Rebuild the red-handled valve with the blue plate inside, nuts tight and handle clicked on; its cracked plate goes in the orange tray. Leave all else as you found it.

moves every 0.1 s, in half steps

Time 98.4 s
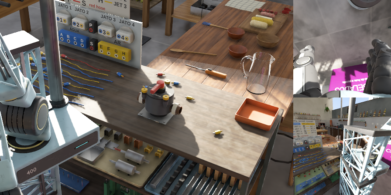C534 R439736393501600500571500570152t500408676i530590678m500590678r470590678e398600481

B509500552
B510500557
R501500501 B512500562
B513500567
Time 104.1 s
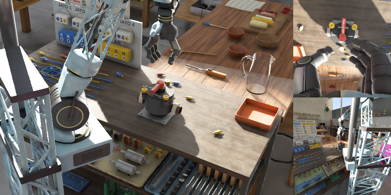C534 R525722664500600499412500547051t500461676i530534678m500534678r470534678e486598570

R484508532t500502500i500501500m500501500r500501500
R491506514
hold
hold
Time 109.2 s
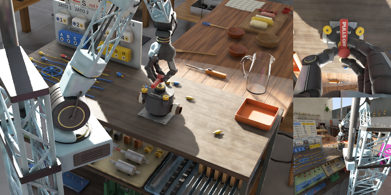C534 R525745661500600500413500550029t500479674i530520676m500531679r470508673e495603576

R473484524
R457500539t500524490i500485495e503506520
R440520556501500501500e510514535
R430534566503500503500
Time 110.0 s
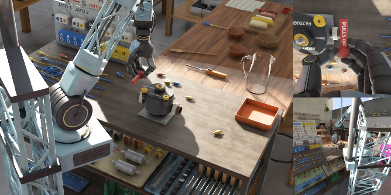C534 R500755683498600501413498550029t500479674i530520677m500531679r470508673e496610595

R416566577504500504500
R419572574504498504500
R421574574506498503500
R424576569504500501500
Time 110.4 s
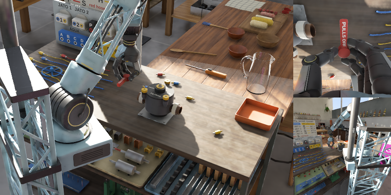C534 R483770698496600503413495549029t500479674i530520677m500531679r470508673e496620613

R431572562504500501500
R444570552504500501500
R463564536
R477556522t500518493i500488495m500478493
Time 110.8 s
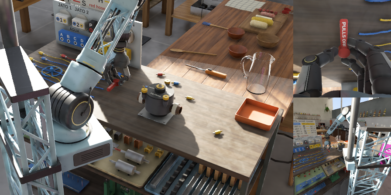C534 R471784709494600504413493550029t500479674i530520677m500531679r470508673e493631628

R490542510t500506498i500496499m500492498
R496530501t500499500i500501500m500501500
R501514499r500501500
Ri500501500m500501500r500502500
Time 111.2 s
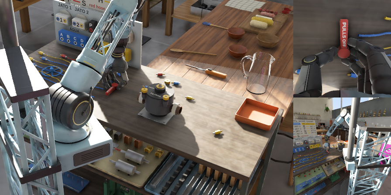C534 R470790710494600505413493550032t500477674i530522677m500532679r470508673e492635633

Rt500499500
Rt500497500i500503500m500502500r500504501
Rt500492500i500509500m500506499r500514502
Rt500485501i500513500m500510499r500527504
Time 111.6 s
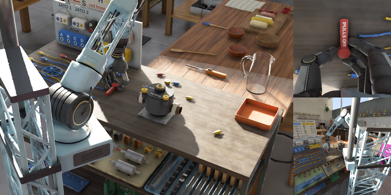C534 R470791710494600505413493550037t500475674i530525677m500535679r470513673e492635632

Rt500483501i500510501m500507499r500522504
Rt500484501i500506501m500502500
Rt500487501m500498500r500504502
R500492500t500500501i500497500m500497500r500497501
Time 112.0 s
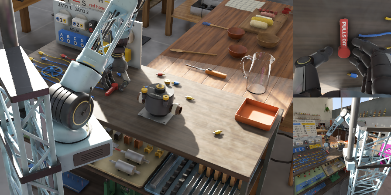C534 R470790710495600505413493550057t500460675i530535678m500540678r470535677e492634632

R500476500i500495500m500494500
R509454494500506500500t500507501m500495500r500496500
R524436488499520501500t500504500m500495500
R543430478497546503500t500504500m500495500
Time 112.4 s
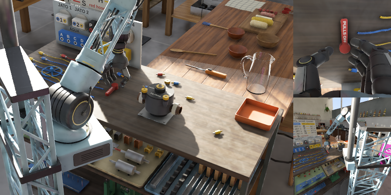C534 R471783709495600505416493554048t500464676i530530678m500535678r470531678e492629628

R558432471494578503500t500504500m500495500
R567440465493600504500i500498500m500499500r500498500
R565448467493608504500t500512497i500494499m500496499r500493499
R564454465494610503500t500501500i500501500m500499500r500500501
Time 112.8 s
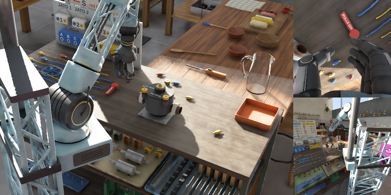C534 R484770703495600504465494593040t500468675i530528678m500531678r470529678e487619618

R560458467493612501500i500502500r500502500
R558460468493612501500
R558464471493610501500
R558466471493610501500
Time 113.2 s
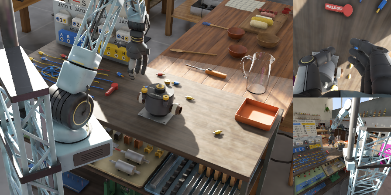C534 R496762697497600503542498591039t500468675i530530678m500530678r470530678e480612614

R557466469494610500500
R558466471494612500500
R560468470496612499500
R563470467496610499500
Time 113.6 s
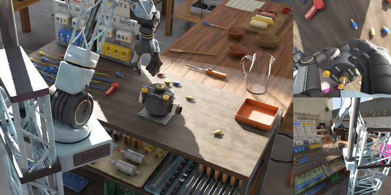C534 R508755691498600502594502534039t500468676i530530678m500530678r470530678e474609612

R565472464496610499500
R570472463496610499500
R575474463497608497500
R574486461497596497500
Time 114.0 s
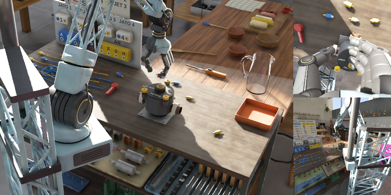C534 R522750684499600501591501459039t500468676i530530678m500530678r470530678e470607611

R570502463499578499500
R553518471499552499500
R530528485499526499500
R511526494
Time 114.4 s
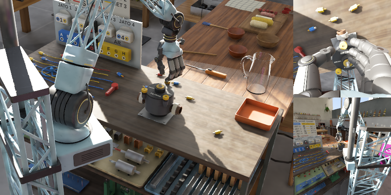C534 R533752678499600500567500426039t500468676i530530678m500530678r470530678e472609613

hold
R501502499
hold
hold
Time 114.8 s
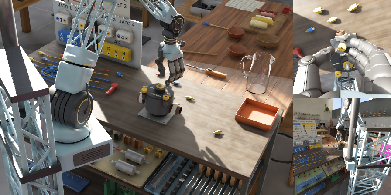C534 R534754678500600500567500426039t500468676i530530678m500530678r470530678e473610614

R499514501
R499526501t500501500i500499500m500499500r500499500
R499528501t500505500i500496500m500495500r500495500
R500518503t500508500i500492500m500492500r500492500
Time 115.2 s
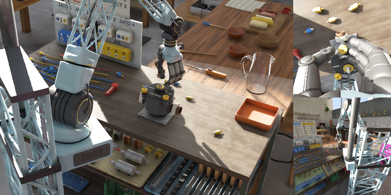C534 R534758678500600500567500426037t500469676i530529678m500529678r470529678e474612616

R500508500t500511500i500490500m500489500r500489500
Rt500501500i500500501m500499500r500499500
R499500501t500505498i500499499m500497499r500499499
R497500503t500512495i500496498m500494497r500497498
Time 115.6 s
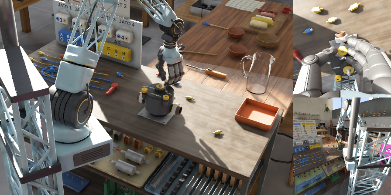C534 R534759678500600500567500426026t500476675i530524678m500525678r470523678e474612617

Rt500519491i500491496m500489496r500491496
Rt500516493
Rt500517493i500492498m500484495r500492498
R500498497500494500500t500515494m500483495
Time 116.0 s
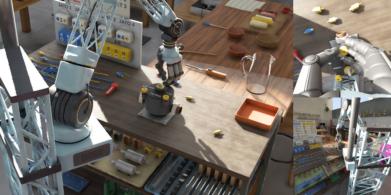C534 R533759679500600500567500426021t500482673i530515674m500527678r470514674e474612617

R500498497500460500500m500482495
R499498496501422501500t500515494i500498500m500481495r500498500
R500498494501400501500r500498500
R501500496500396500500i500499500m500480494
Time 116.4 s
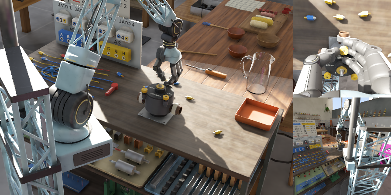C534 R533759679500600500592500462021t500482673i530511674m500526678r470511674e478612613

R501500496500396500500t500516494i500498500m500480494r500498500
R503500497500396500500e541500468
R503500497501398501500
R504500499500398503500t500517493i500499500m500479494r500499500
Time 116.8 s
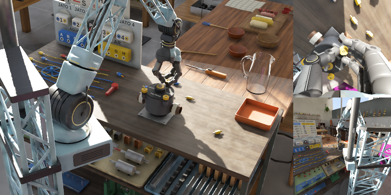C534 R533759678500600500595500532021t500482674i530509674m500526679r470509674e485611607

R504500499499398501500t500518493i500499500
R506500500500396500500
R506500500501396501500
R504502501501396501500
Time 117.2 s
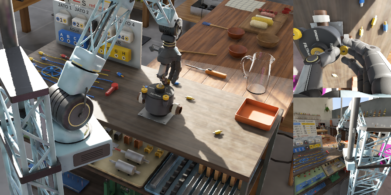C534 R533759677500600500550500587021t500482674i530509674m500526679r470509674e492612602

R506502503500398500500
R504502504500398500500
R504502504501398501500t500516493
R504502504501396501500i500501500m500480493
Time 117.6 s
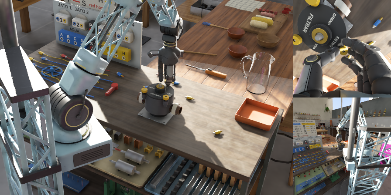C534 R534759677500600500481500598021t500482674i530509674m500526679r470509674e499613597

R503502506500396500500m500481494r500501501
R503502506500396500500
R500502506499398501500
R500502506499398501500
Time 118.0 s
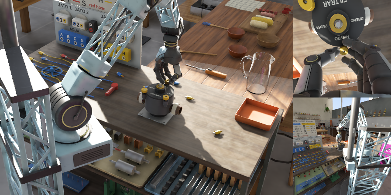C534 R535758677500600500421500561021t500482674i530509674m500526679r470510675e507616592

R499502507501402501500i500499500m500479493r500499499
R497502506501408501500t500516494m500480494
R499502504501432501500t500508497m500491498r500499500
R497502503500462500500t500500499i500501500m500500501r500501501
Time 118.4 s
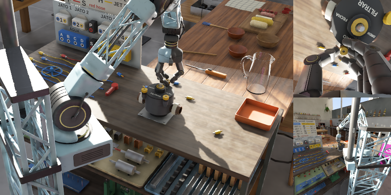C534 R535758678500600500400500504021t500482675i530509674m500526679r470509674e514619588

R496502501500486500500t500499500m500501500r500502501
Rt500499500i500502500
Ri500502500m500501499r500502500
Rt500499500i500503500m500502500r500503500
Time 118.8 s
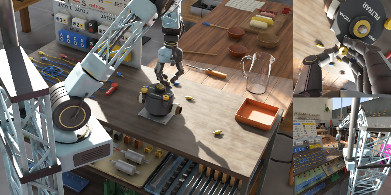C534 R535759678500600500400500498025t500479675i530511674m500528679r470511675e515620587

Rt500495500i500507501m500505500r500507501
R499502501t500489500i500514502m500507499r500515502
Rt500487500i500515503m500505499r500515502
Rt500491501i500512503m500501499r500512502
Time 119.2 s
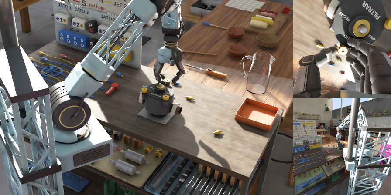C534 R535759678500600500400500498041t500469675i530524677m500533678r470525677e515620588

R500490500500522500500t500497501i500507502m500499500
R499480499500552500500i500504501m500497500r500504501
R499474499500578500500
R497478497500594500500
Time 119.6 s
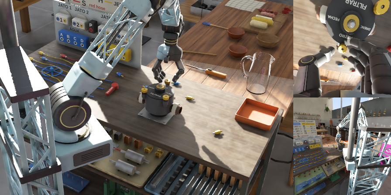C534 R534755678500600500407500537040t500468676i530529678m500531678r470530678e510617589

R500486497500602500500
R499494499500604500500
R499498499500604500500
R499500499499602499500
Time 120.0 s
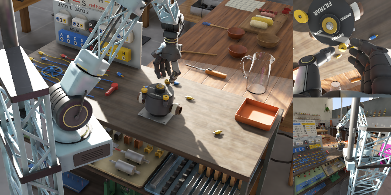C534 R534754677500600500456500590040t500468676i530529678m500531678r470530678e502613593

R497498500499602499500
R497498500500600500500
R497500500500600500500e473492518
R499502499500600500500
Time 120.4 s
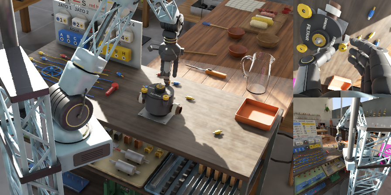C534 R534754677500600500525500597040t500468676i530529678m500531678r470530678e495611598

R499500501500600500500
R497498503500600500500
R499498501499600499500
R499500501499600499500
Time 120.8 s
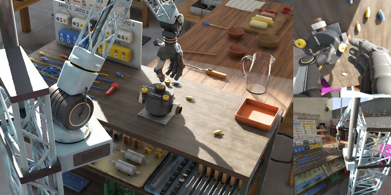C534 R534754678500600500582501557040t500468676i530529678m500531678r470530678e488610602

R499500501500598497500
R499500501501598499500
R500500500500600500500
R501500501500600500500
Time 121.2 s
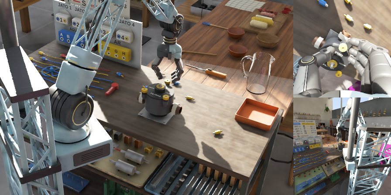C534 R533754678499600500600501491040t500468676i530529678m500531678r470530678e482609607

R500500503500600500500
R500500503499598499500
R501500501499588499500
R501502501500572500500
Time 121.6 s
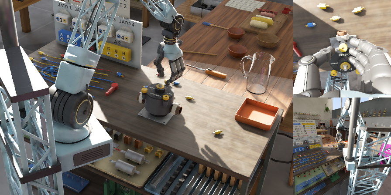C534 R534754679500600500573500432040t500468676i530529678m500531678r470530678e476610612

R501512499501542499500
R501524499t500502500i500498500m500497500r500498500
R500526500t500506500i500495500m500494500r500494500
R500518500t500509500i500491500m500491500r500491500
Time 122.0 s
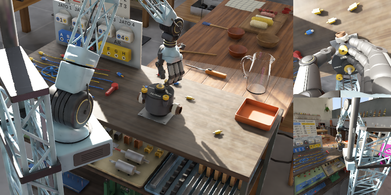C534 R534758679500600500564500424033t500471676i530527678m500527678r470527678e475612615

R499508499t500505500i500495500m500494500r500495500
Rt500505500i500495500m500500499r500495500
Rt500501500i500501500m500498499r500499500
Rt500505498i500498499m500495498r500498499
Rt500511496i500495498m500491498r500495498
